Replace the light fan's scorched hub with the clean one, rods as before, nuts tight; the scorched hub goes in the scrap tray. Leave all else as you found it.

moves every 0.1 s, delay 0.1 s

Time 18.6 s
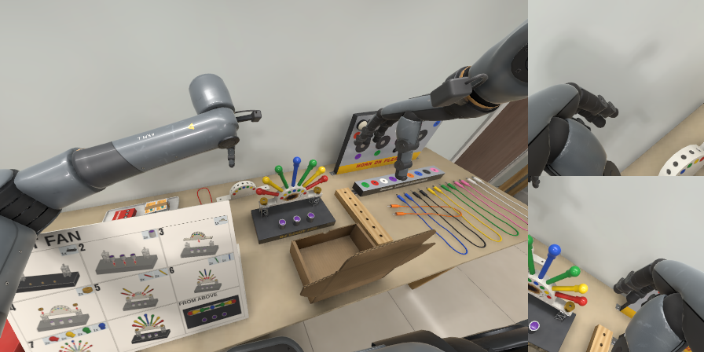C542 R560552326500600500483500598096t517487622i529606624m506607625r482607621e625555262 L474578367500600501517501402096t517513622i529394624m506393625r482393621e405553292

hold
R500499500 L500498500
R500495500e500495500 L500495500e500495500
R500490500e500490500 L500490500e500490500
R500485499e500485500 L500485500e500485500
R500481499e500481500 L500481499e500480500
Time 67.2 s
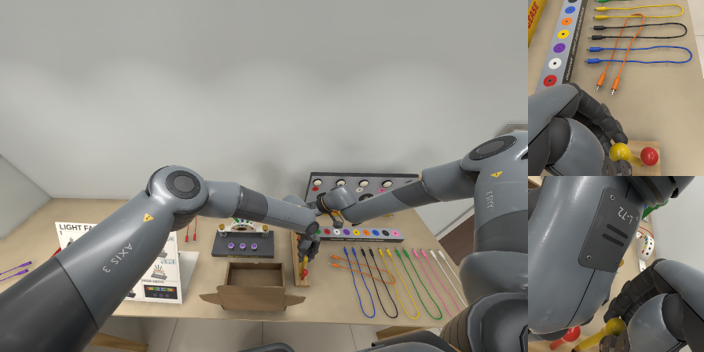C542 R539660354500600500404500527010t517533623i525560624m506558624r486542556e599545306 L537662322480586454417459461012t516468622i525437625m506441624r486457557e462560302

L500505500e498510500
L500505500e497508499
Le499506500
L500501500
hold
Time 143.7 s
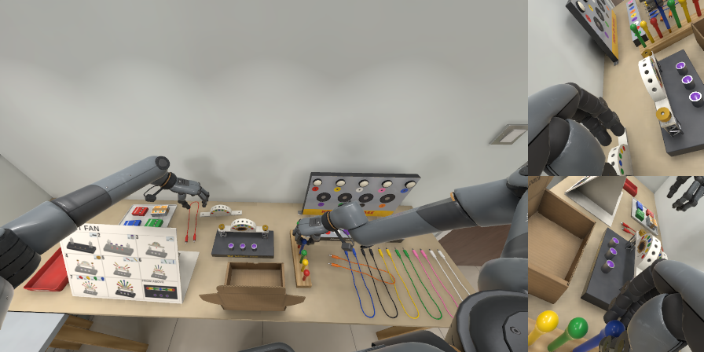C542 R539659337498600503403498524012t517532623i525560624m506560624r486543556e610547295 L430642367500600500405500469044t516484623i526423625m506423624r487460567e393572278

R501509499i500501500m500501500 L511505496500506500500
R500508500t500499500i500502500m500502500 L512506495500508500500
R500504500t500499500i500502500m500503500 L513508495500509500500
R500500500t500498500i500503500m500503500 L514509495500510500500
R500497500t500492500i501509500m500510500r500498504 L515510493500511500500
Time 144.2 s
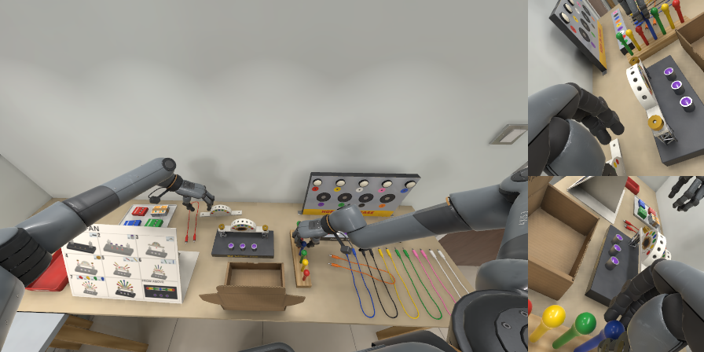C542 R539663337498600503403498523018t517528624i525563625m506562625r486543556e610550295 L436646365500600500402500482048t516485623i526421625m506421624r487460567e396574281

R500494500t500488500i501513500m500514500r500499505 L517510493500511500500e510503508
R500486499t500488500i501513500m500514500r500499505 L518511493499512500500
R500480500500501500500r500499506 L519510493500513500500
R493480504500510500500 L519511492500513500500
R485485508499520500500r500499504 L517511493500512500500
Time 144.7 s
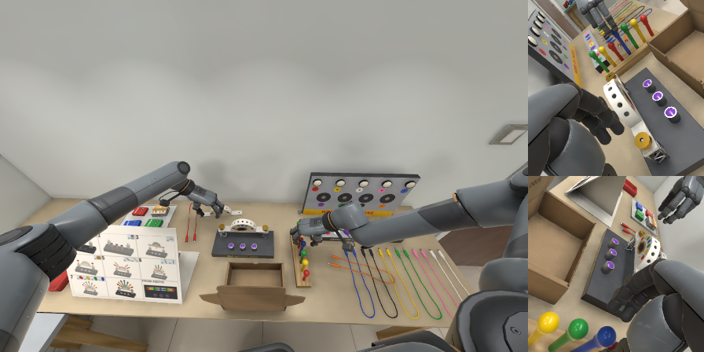C542 R539656337498600504404498526046t517515624i526578625m506578625r487541563e611545293 L446652361500600500400500505048t516485623i526421625m506421624r487460567e403578285

R480493510499527499500e508519492 L515510494500510500500
R476498514499533499500r500499502 L513510495500509500500
R474501516499536500500 L509511496500506500500
R473502517499538500500r500500501 L506512498500504500500
R472502517500538500500 L503512499
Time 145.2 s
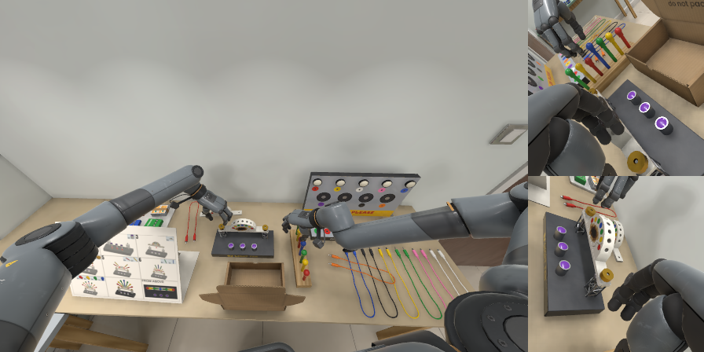C542 R527654344500600501433500574048t517514624i526579625m506579625r487540567e610559294 L452658358500600500402500521048t516485623i526421625m506421624r487460567e408581288

R472502516500538500500 L501510499
R472502516500538500500e468529526 L499506500
R472502516501538500500e461529527
R472502516501537499500e455530525
R473503515500537499500e451529522
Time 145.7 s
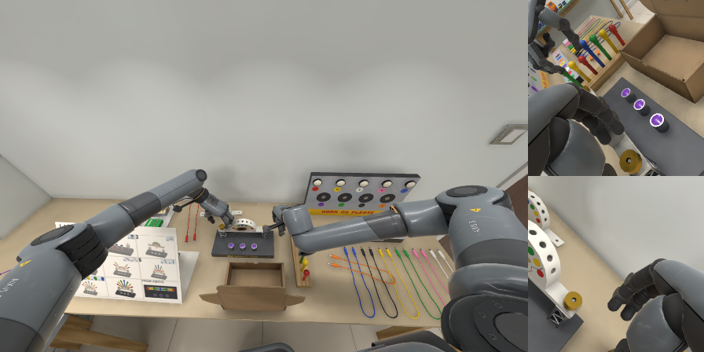C542 R513655352500600500498500600048t517514624i526579625m506579625r487540567e593575306 L453662358500600500403500522048t516485623i526421625m506421624r487460567e410582288

R474502514500535499500e451526517
R477503513501530499500e454522512
R483510509501521499500e464517506
R490517505501512500500e476513502
R497513501500505500500e489509499
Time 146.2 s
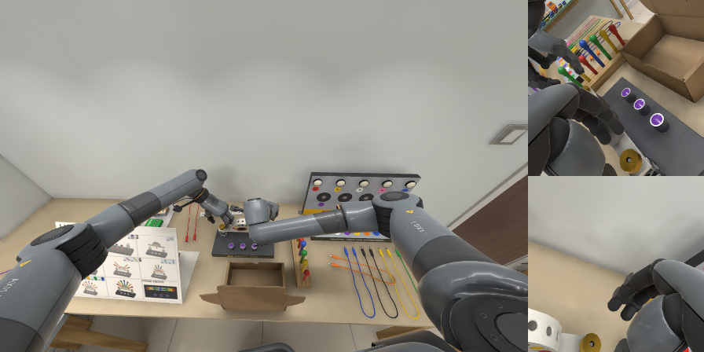C542 R502659359500600500549500587048t517514624i526579625m506579625r487540567e573586312 L453662358500600500403500522048t516485623i526421625m506421624r487460567e410582288

R500505500e496504499
hold
hold
R501510497501500500500t500503500i500498500m500497500 L501510499t500497500i500503500m500502500
R502518495t500508500i499492500m500492500 L502518499t500492500i499508500m500508500
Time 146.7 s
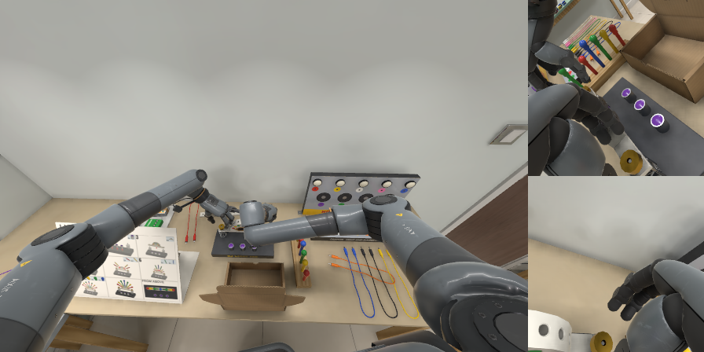C542 R501662359500600500551500586048t517514624i526579625m506579625r487540567e571588311 L453662358500600500403500522048t516485623i526421625m506421624r487460567e411583288

R501517496t500512500i499488500m500488500 L501516500t500488500i499512500m500511500
R500510498t500512500i499488500m500487500 L502511500t500489501i499512500m500511501
R501504500t500511500i499492500m500492500 L501506500500500500500t501490500m500505501
Rt500503500i499494500m500494500 Lt500495500i499506500m500501501
Rt500498500i500498500m500498500 Lt500501500i500501500m500501500
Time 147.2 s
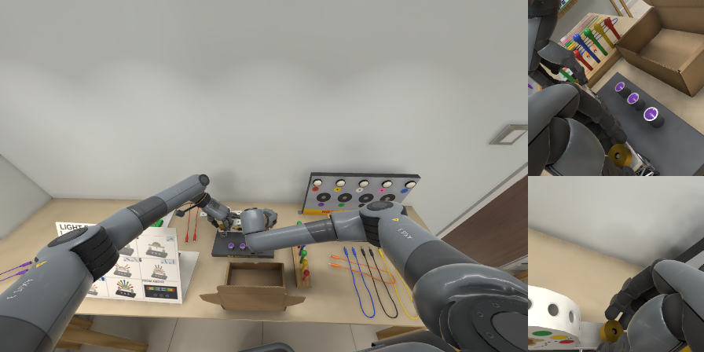C542 R501668358500600500552500586021t517528624i525565625m506565625r487540567e571590310 L453668358501600500403500522021t517472624i525435625m506436625r487460567e414585288

Rt501509497i500494498m500494497r500500498 Lt501490497i500506498m500506498r500500499
Rt502522493i499489496m500489495r500500497 Lt502479493i499511496m500511495r500500497
Rt503530488i499484494m500485492 Lt503470488i499515494m500514493
Rt503525490i499487495m500487494r500500497 Lt503472489i499514495r500500497
R500500499500496500500t502518494i499490497m500490496r500500497 L501500500500496500500t504471489i499515495m500515494r500500497
R500500499500477500500e518487502 L501500500500477501500t504472489r500500497e474497486
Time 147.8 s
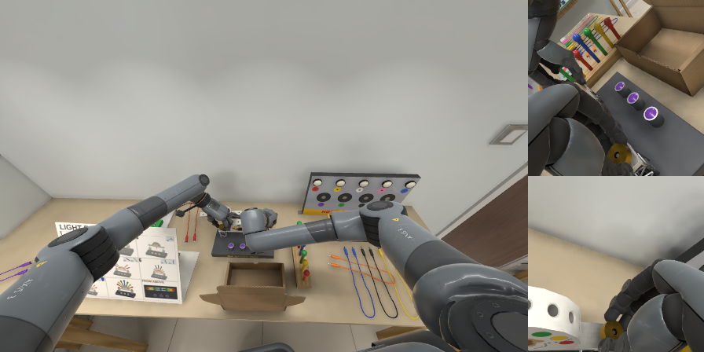C542 R501668358500600500551500586017t517530623i525563624m506564624r487540563e571590310 L454668358500600500402500522016t516470623i525437624m506438624r487460563e414586288

R500499498500457500500t501518494r500500497 L501500501500456501500r500500497
R500499497500455501500t501521493i499489496m500488495 L500500500501454500500
R500500498499462501500t501523491i499487495m500486494r500500497e525479499 L500500500501462500500t503473489m500513494r500500497e472489482
R501500498499466501500t502526490i499485494m500485493r500501497 L500501501500467500500t503474490i499514495
R501500498500467501500i499485495 L500501501500468500500t502475491i499513496m500512495r500499498e486501484
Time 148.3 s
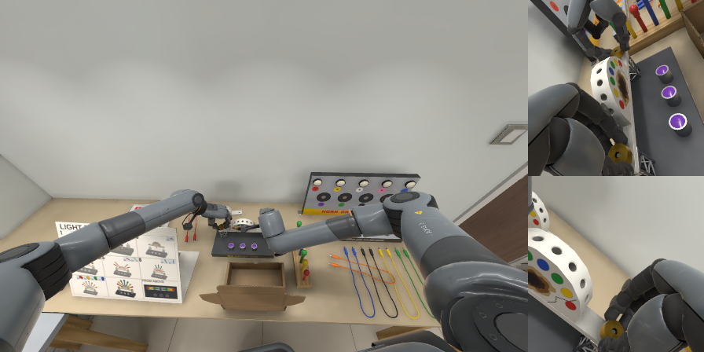C542 R501668358500600500485500599017t517530623i525563624m506564625r487540559e585579310 L454668358499600500411499455016t517470623i525437624m506438624r487460559e396581278

R501500498500468500500 L501500500501468500500
R501500498499468500500t502525490r500501499 L501500500501468500500r500499499e496526476
R501501498499468501500 L501501500500468500500t503476491i499512496m500511495r500499499
R501501498499462501500e495474510 L502501501500461500500t503477492i499511496r500499499
R501502497499450500500 L502501501500449501500r500499499
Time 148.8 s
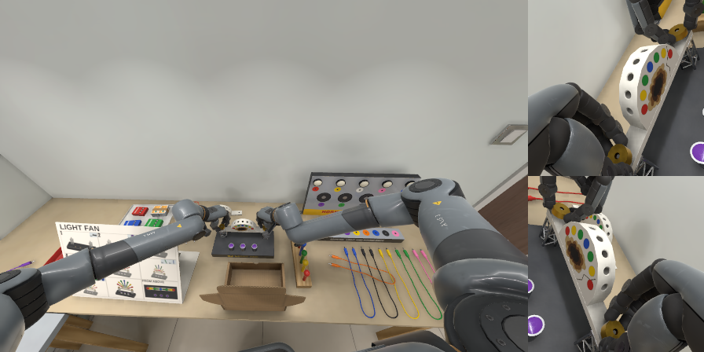C542 R502668357500600501436500577016t517531623i525563624m506564624r487542557e589572310 L455668358500600499445500416016t516471623i525438624m506438624r487458557e394590268

R502503498499443500500 L502501501501442501500t503477493i499510497m500510496
R503502499499441501500e448470523 L502501501501440501500t504476492m500511496e543539496
R503501501499440501500i499489496m500484493r500501500e453495514 L502500501500439501500
R502501501499440500500e462521506 L502500502500440501500
R503501501499454499500e474527501 L503500501500453501500t505477493i499509497m500511495
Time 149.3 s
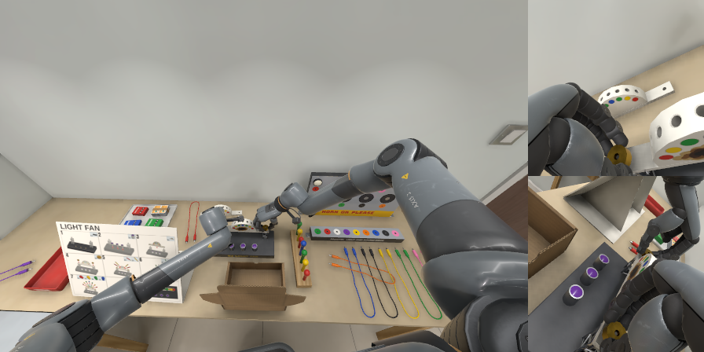C542 R503667358499600501404499474016t516530623i525560624m506564624r486543557e566560321 L455668359501600500554500416017t515471623i525439624m506438624r486457556e418613265

R502502500499478499500 L503500500499477501500
R502501500499495499500 Lt506479493
Li499508497
Lm500511495
Rt502514496i500495498m500492497 Lt502490498i500505499m500505498
